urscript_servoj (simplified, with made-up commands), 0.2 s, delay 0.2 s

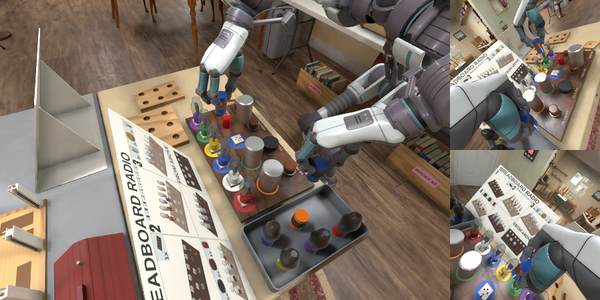R joints 133 18 -83 96 67 -77 55, 774 166 202, 2 -1 -100, 91 42 1, 21, tips 21 35 153, 30 78 155, 6 76 154. L joints 145 88 -98 121 92 -63 9, 623 412 164, 0 0 -100, -91 42 0, 21, tips 21 -34 153, 30 -76 155, 6 -76 155. Torso joints 286. Camera 921 612 562, -21 -59 -78, -95 33 1
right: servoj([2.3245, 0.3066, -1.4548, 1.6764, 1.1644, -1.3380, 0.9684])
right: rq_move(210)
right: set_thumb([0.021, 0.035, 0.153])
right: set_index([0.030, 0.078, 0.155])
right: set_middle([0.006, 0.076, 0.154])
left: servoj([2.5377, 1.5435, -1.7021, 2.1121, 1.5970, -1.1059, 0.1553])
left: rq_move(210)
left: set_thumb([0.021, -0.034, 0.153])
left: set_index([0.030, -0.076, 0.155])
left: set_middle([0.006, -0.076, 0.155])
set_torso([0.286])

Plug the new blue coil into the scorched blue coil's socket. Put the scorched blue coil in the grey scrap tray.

right: servoj([2.2212, 0.3484, -1.4699, 1.7781, 1.1844, -1.1865, 0.7608])
right: rq_move(242)
right: set_thumb([0.024, 0.059, 0.146])
right: set_index([0.029, 0.061, 0.149])
right: set_middle([0.007, 0.069, 0.151])
left: servoj([2.4555, 1.6517, -1.7500, 2.1112, 1.5579, -1.0107, 0.0658])
left: rq_move(242)
left: set_thumb([0.025, -0.060, 0.145])
left: set_index([0.029, -0.057, 0.149])
left: set_middle([0.007, -0.068, 0.151])
set_torso([0.285])
